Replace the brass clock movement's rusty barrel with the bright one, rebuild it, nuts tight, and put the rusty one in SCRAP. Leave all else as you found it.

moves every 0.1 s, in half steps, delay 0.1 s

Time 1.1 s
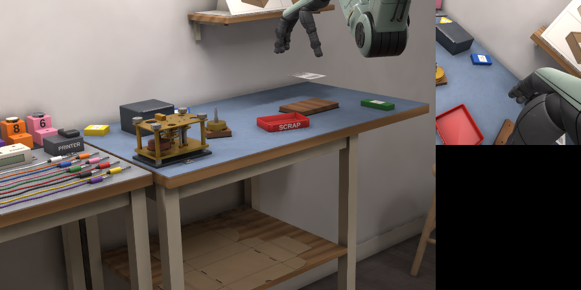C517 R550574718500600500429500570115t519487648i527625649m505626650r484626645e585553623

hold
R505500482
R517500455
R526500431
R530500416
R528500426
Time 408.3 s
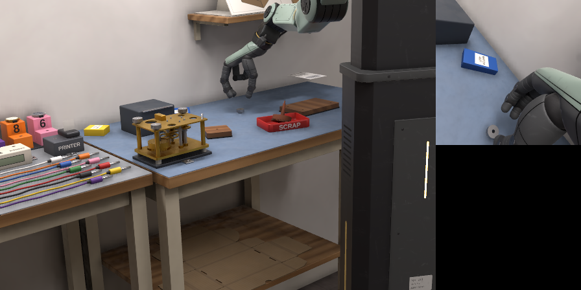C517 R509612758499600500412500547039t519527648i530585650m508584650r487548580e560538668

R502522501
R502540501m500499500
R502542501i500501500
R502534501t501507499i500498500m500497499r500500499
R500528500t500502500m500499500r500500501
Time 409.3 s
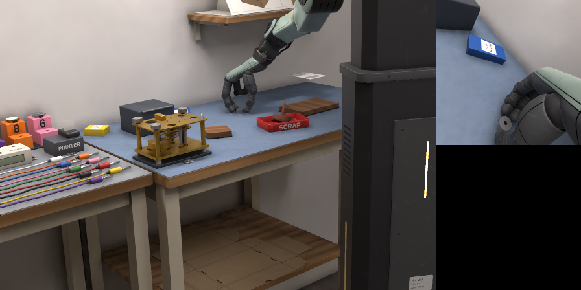C517 R509624759499600500412500547028t520533648i530582649m508580649r487548579e559533673

Rt499503500i500496500m500496500
R500502500500498500500t500504500i500494500m500495500
Rt500505500i500494500m500495500
R500502500500502500500i500495500m500495500
Rt500505500i500494500m500495500
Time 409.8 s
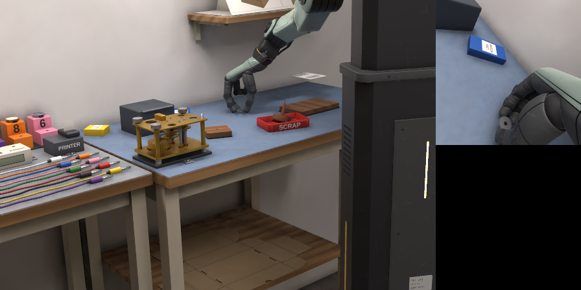C517 R509624759500600500412500547018t520537649i530575650m508573650r487548580e559532673

Rt500500499i500499500m500498500
Rt501508497i500496498m500497498r500500499
Rt502515495i499493497m500494496r500500496
R500498500t502521494i499491497m500492496
R498484492500498500500t502519494r500500496
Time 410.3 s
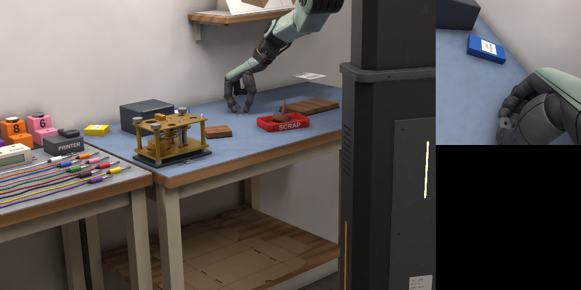C517 R509624758500600500412500547013t520539648i531572650m508570649r487549577e559533672

R494468481500494500500i498491497r500500497
R490468460500488500500t501517495r500500497
R485474439500482500500r500501497
R481478423500478500500
R477474410500472500500r500501497
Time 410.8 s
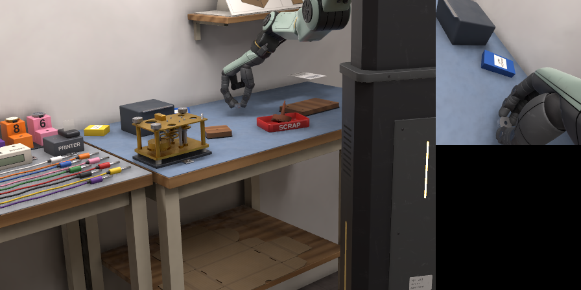C517 R506617748500600501407500538013t520540648i531573650m508570649r487549572e560542662

R475470400498468499500
R472468389498460499500r500501497
R468466380497450501500
R468464375497442501500
R467462377498436499500r500501499
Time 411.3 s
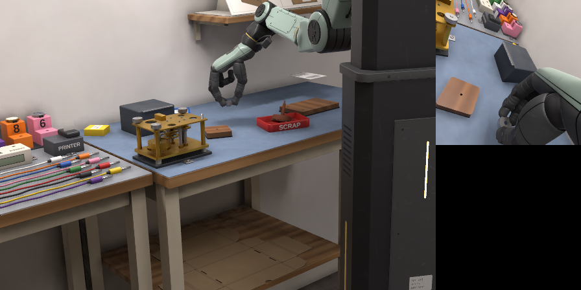C517 R499608718500600501400500501013t520540648i531573650m508570649r486551568e562552644

R467462377496432500500
R467464377496430500500
R467466377497430501500
R466468374498436499500
R466472374496448498500
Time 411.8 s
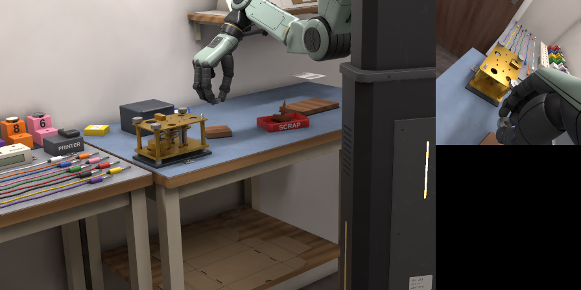C517 R490598684500600502419501441013t520540648i531573650m508570649r486551568e558555635

R469476382496460500500
R473486399496478500500
R480496420
R487508449
R494516474
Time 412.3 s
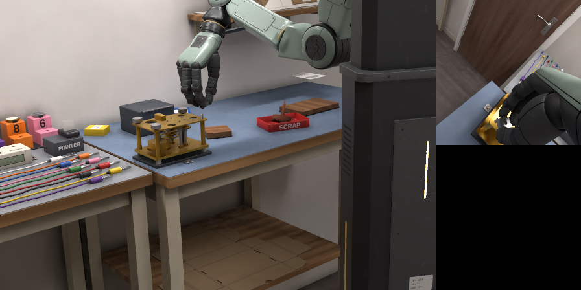C517 R483594657501600501436501424013t520540648i531573650m508570649r486551568e557558625

R497512489
R499504497499500502500
hold
hold
R497500501
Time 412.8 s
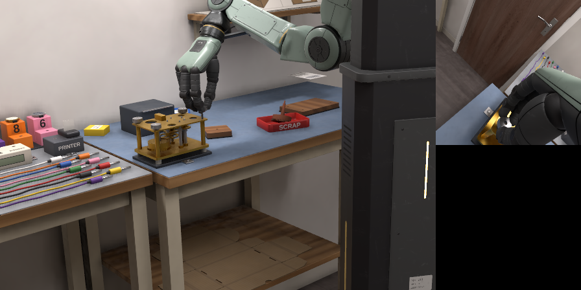C517 R483596655500600500435500424013t520540648i531573650m508570649r486551568e558559623

R496502503
R497504501
R498504499
hold
R501502498
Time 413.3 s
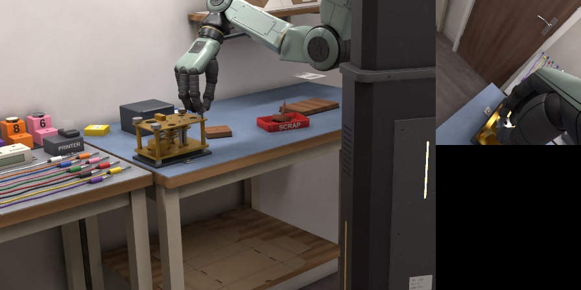C517 R482597655500600500435500424013t520540648i531573650m508570649r486551568e558559623

R503502499
hold
R502502501
R501502503
hold
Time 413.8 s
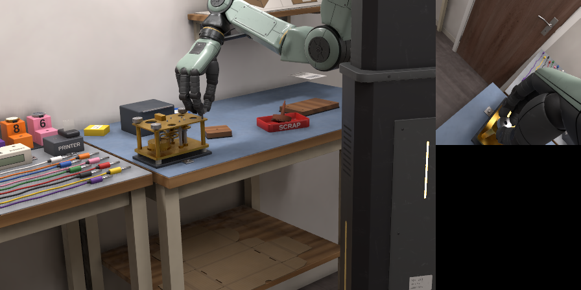C517 R482598655500600500435500424013t520540648i531573650m508570649r486551568e558559622

R499500502
R499502502
R500502500
R500504500
R500504500
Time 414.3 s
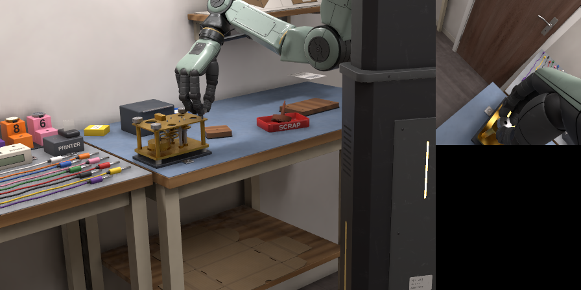C517 R482598655500600500435500424013t520540648i531573650m508570650r486551568e558559623

hold
hold
R500506500
R500510500
hold
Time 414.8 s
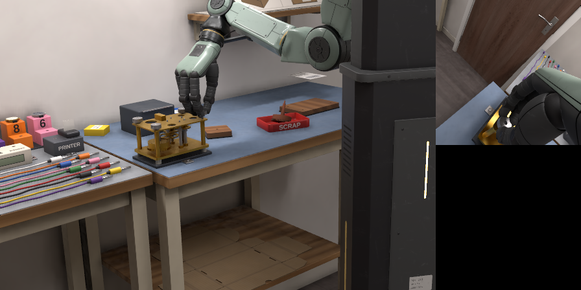C517 R482599655500600500435500424013t520540648i531573650m508570650r486551568e558559622

hold
hold
R502500501500532500500t502521493i498488496m499489495
R503500499500562500500t502523492i498487496
R504500497500572500500
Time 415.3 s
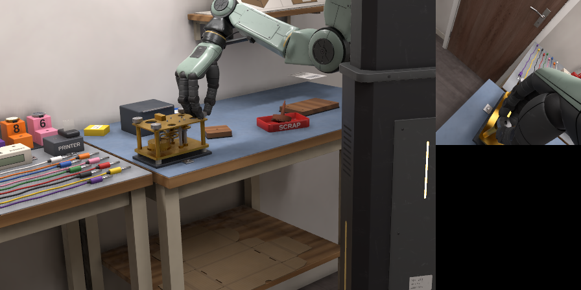C517 R482600655500600500424500436012t520540648i531573650m508570649r486551568e560559620

R501500498500566500500t501517495i498490497m500492497
R501500498502540501500t500506499i499497499m500497499
Rt500499500i500501500m500501500
hold
R498502499500500500500i500501500
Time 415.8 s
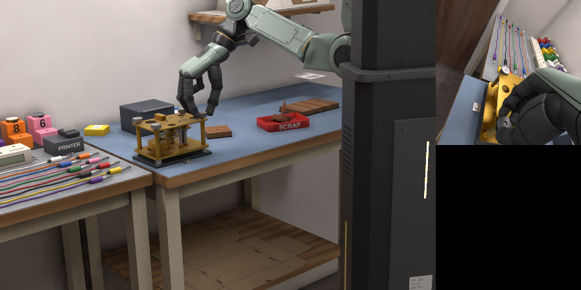C517 R483600655500600500405500469016t520538649i531574650m508572650r486551568e570562610

R491498495t500500499m500501500
R485496494t500498500i500503500m500503500
R487498495t500495500i500506500m500509500r500499503
Rt500495500i500506500m500509500r500498507
Rt500497499r500497508
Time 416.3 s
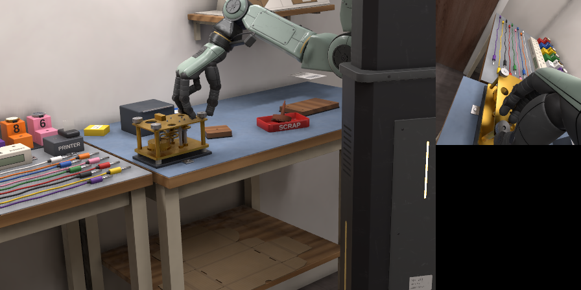C517 R481600654500600500405500469030t519530649i531579650m508578650r487551570e569562611

Rr500499507
R500498496t500501499r500499505
R496500482r500500503
R491500470
R478500470t502504500r500500501
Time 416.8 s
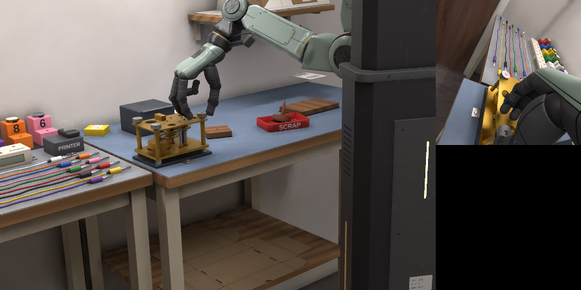C517 R480600651500600500405500469037t518525648i531581650m508582650r487548579e569562610

R465500481t502506500
R460500503t501508500
R464502524t498508499
R481502540t494507499
R502502547t491503499
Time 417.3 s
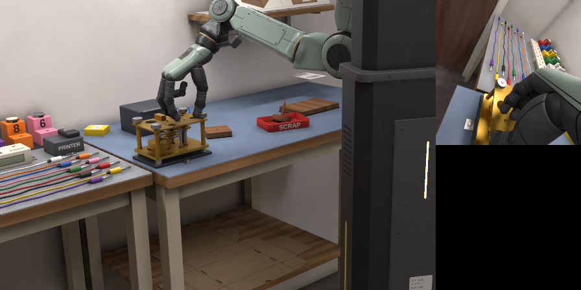C517 R472599651500600500405500469030t523532648i531581650m508582650r487548580e565561612

R525500534t495499500
R537498516t498496501
R538500493t501496501
R531500476t502496501
R516502463t504497501
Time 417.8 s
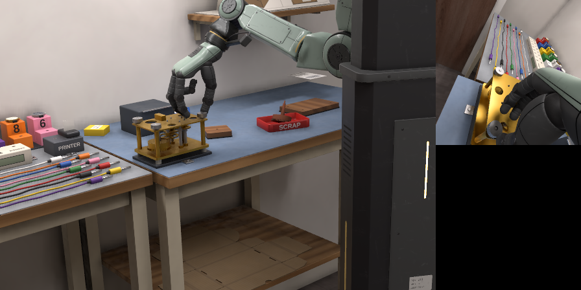C517 R479600656500600500405500469032t516531648i531581650m508582650r487548580e567561613

R496502457t505499500
R476502464t505502500
R461500479t504505499
R459500505t501506499
R466500525t499506499
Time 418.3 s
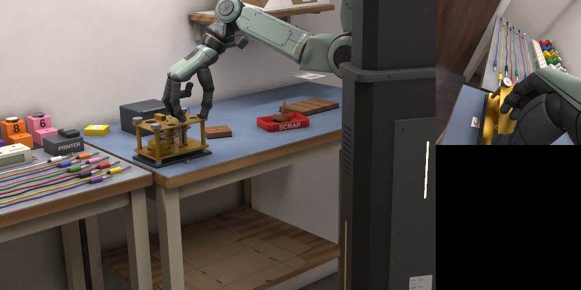C517 R475600648500600500405500469035t523528649i531581650m508582650r487548580e569562610

R483500539t495504499
R503500545t493501500
R526502532t495498500
R539500517t496495501
R540500494t498495501
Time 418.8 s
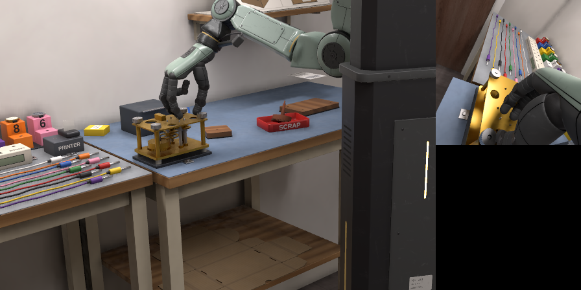C517 R475600657500600500405500469027t518535647i531581650m508582650r487548580e564561615

R534500475t500494501
R518502462t503494502
R498502458t505497501
R475502466t506501501
R461502479t505504500
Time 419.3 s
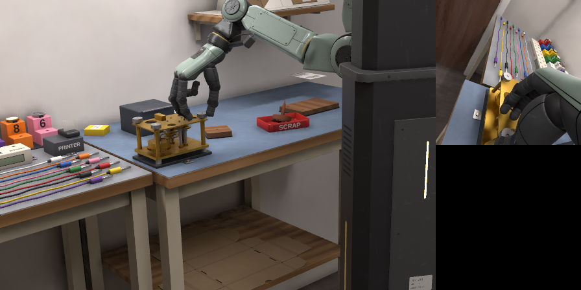C517 R479600650500600500405500469039t517524650i531581650m508582650r487548580e570562610

R458500502t503507499
R464500524t500508498
R482500538t496507498
R499500547t491505499
R520500538t490499500
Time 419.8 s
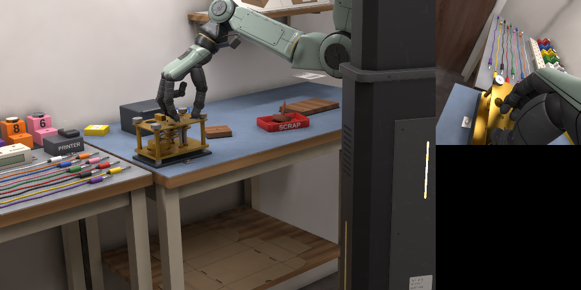C517 R472600653500600500405500469027t526536647i531581650m508582650r487548580e565561613

R537500520t492494501
R541500495500500500500t495492501
R537500479t498491502
R521502482t501494502
R505502491t504496501
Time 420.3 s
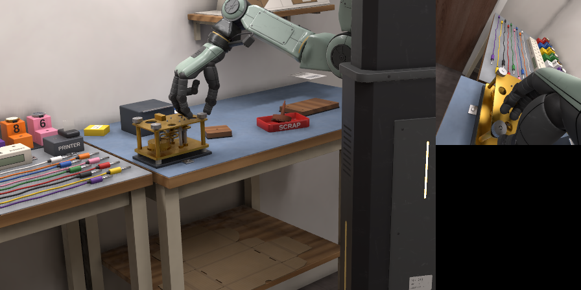C517 R480600654500600500405500469033t514529648i531581650m508582650r487548580e568562612

R496500498t504500500
Rt503503500
hold
R500498496t502504500
R495500479
